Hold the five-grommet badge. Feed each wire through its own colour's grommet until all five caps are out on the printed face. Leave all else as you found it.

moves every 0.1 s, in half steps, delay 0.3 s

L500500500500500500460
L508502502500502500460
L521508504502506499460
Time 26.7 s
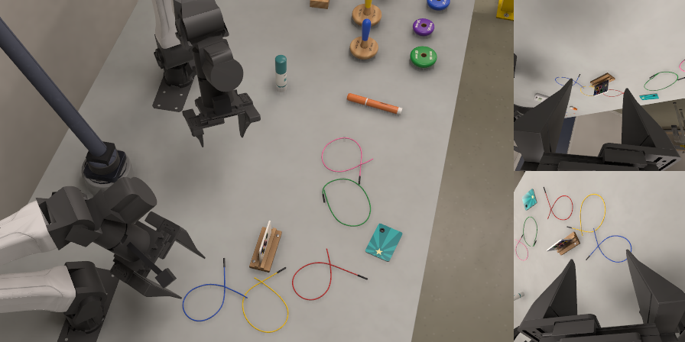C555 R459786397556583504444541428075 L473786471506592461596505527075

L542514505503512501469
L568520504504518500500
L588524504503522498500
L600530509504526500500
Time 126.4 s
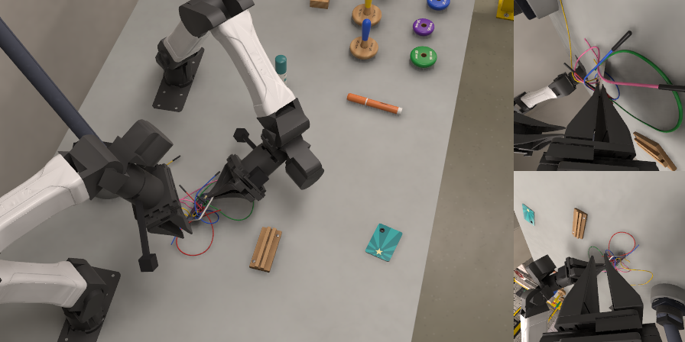C555 R456781416542588522411545489015 L465809454422541453557577473002

hold
hold
hold
hold
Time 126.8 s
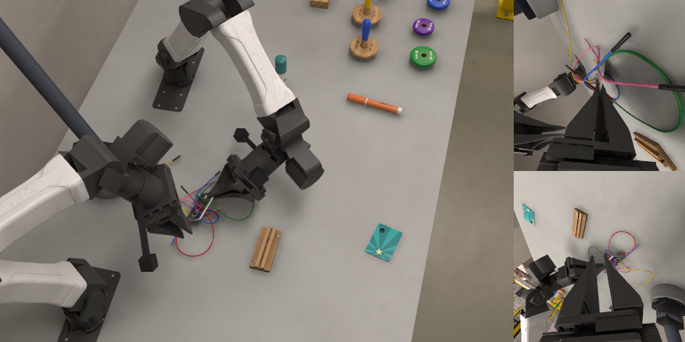C555 R456781416542588522411545489015 L465809454422541453557577473002

hold
hold
hold
hold
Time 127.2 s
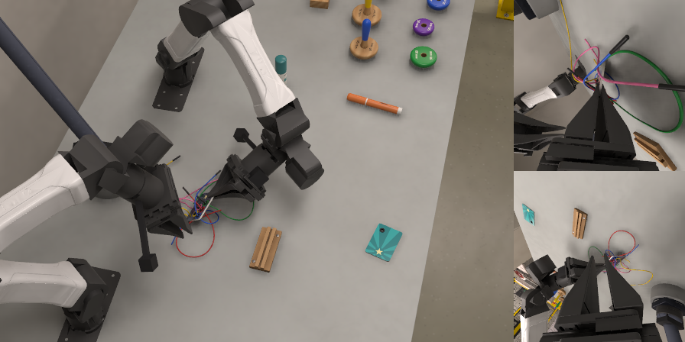C555 R456781416542588522411545489015 L465809454422541453557577473002

hold
hold
hold
hold
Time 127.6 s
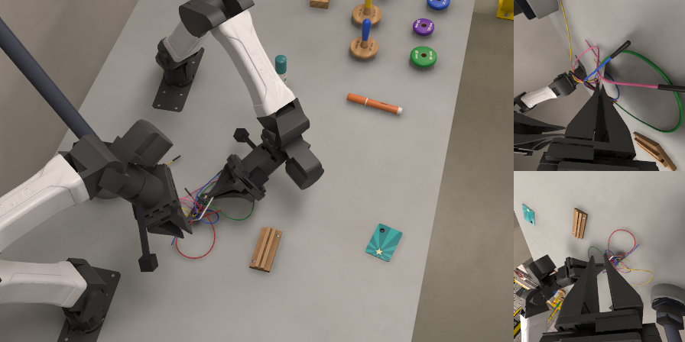C555 R456781416542588522411545489015 L465809454422541453557577473002

hold
hold
hold
hold
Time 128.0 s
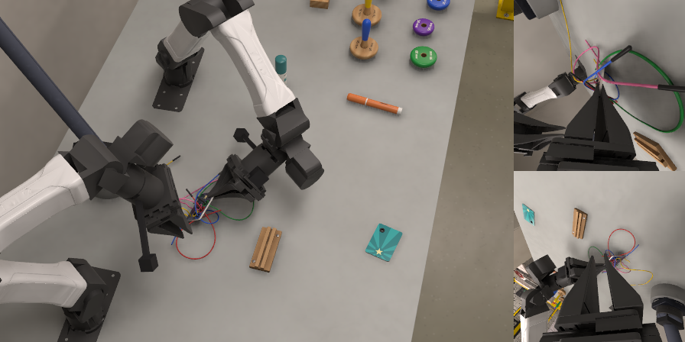C555 R456781416542588522411545489015 L465809454422541453557577473002

hold
hold
hold
hold
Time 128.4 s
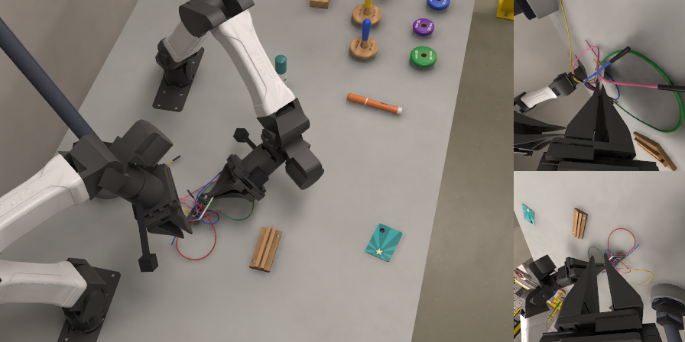C555 R456781416542588522411545489015 L465809454422541453557577473002

hold
hold
hold
hold
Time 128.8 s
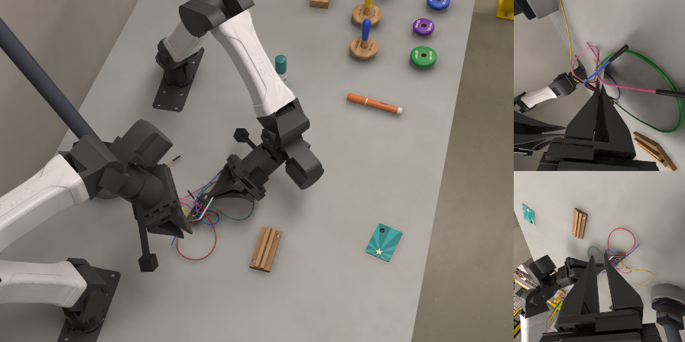C555 R456781416542588522411545489015 L465809454422541453557577473002

hold
hold
hold
hold
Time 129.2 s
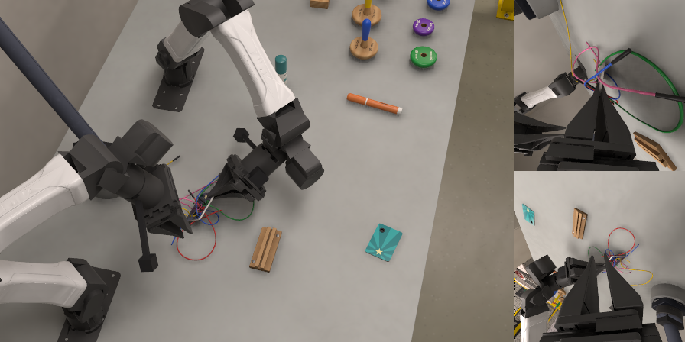C555 R456781416542588522411545489015 L465809454422541453557577473002

hold
L504502500497502490500
L508500498493502483500
L510496497488502475500
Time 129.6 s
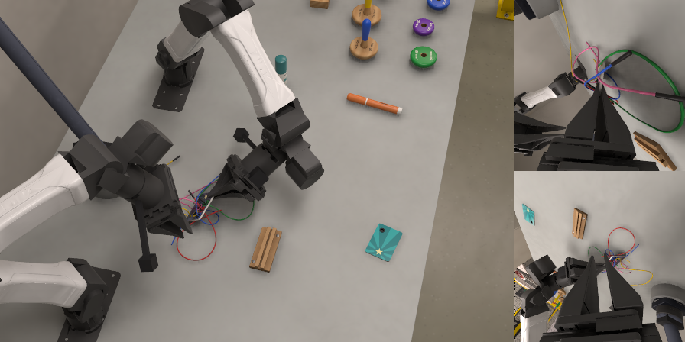C555 R456781416542588522411545489015 L465809454422541453557577473002

L510496497485502467500
L510494497482502457500
L511492496480502454500
L512490497479504452500
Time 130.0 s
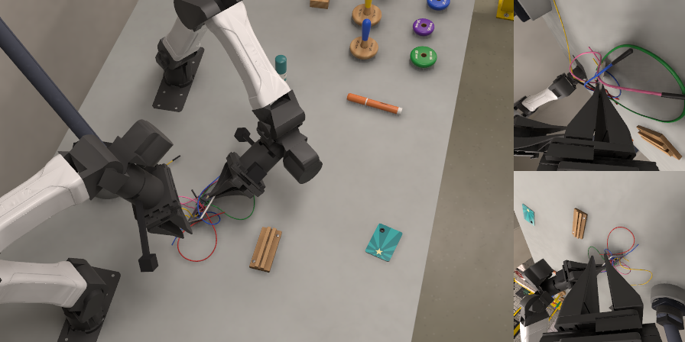C555 R456781416542588522411545490015 L466809453426546451564570468002

L512488497479504452500
L512486497478502450500
L514484496476502451500
L513482495478502450500
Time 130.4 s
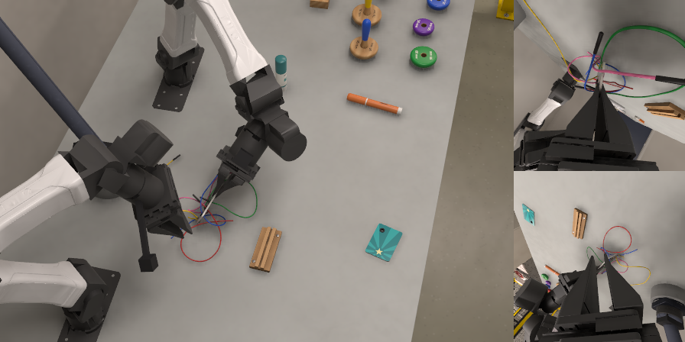C555 R456781416542588522411545490015 L467807453439557446579547460002

L514476496478504450500
L518468494478504450500
L522458494477504453500
L525450495480510458500
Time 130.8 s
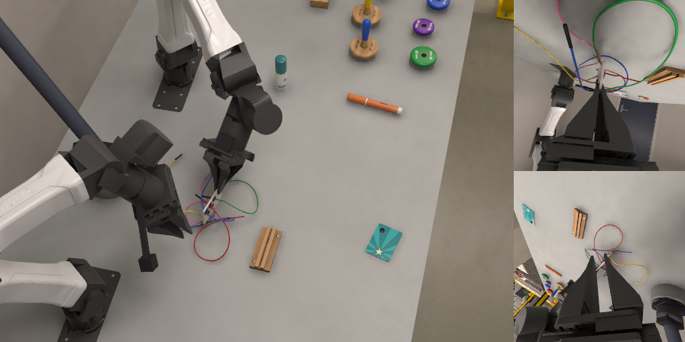C555 R456781416542588522411545489015 L470804452459565436588510454002

L526442501483516463500
L523438507488522475500
L521436513489526485500
L522438517490528492500
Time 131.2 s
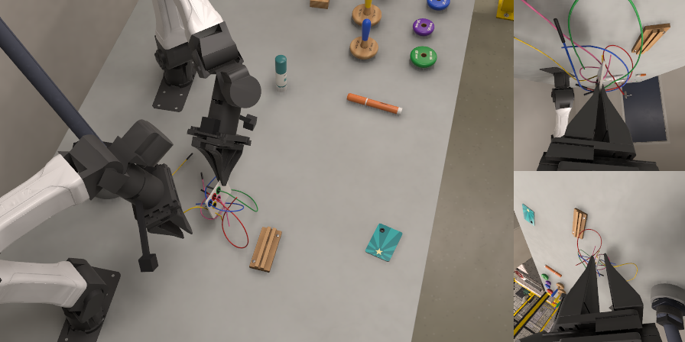C555 R456781416542588522411545490015 L474796451475565428584479451002

L519440517490528494500
L517450513491524496500
L514460508492518498500
L506474503
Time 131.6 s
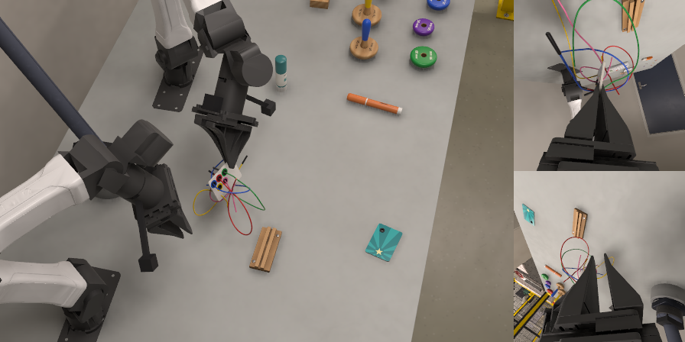C555 R456781416542588522411545489015 L478786453470563428574468441002

hold
hold
hold
L499498498
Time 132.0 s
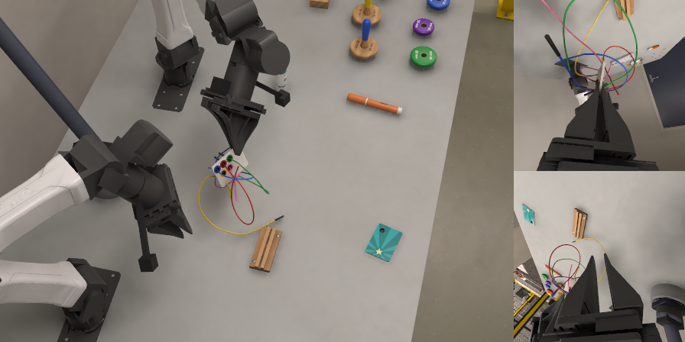C555 R456781416542588522411545490015 L480778455463561430566464434002

hold
hold
hold
hold
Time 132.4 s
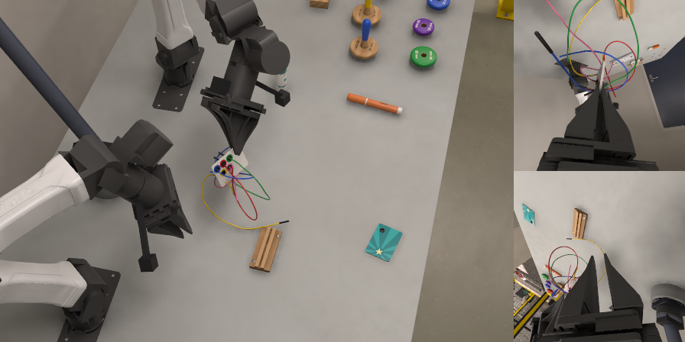C555 R456781416542588522411545490015 L480778455463561430566464434002

hold
hold
hold
hold
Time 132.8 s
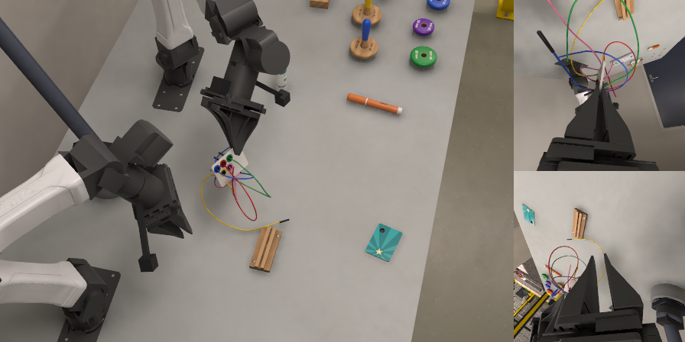C555 R456781416542588522411545490015 L480778455463561430566464434002

hold
hold
hold
R503494510495496496497
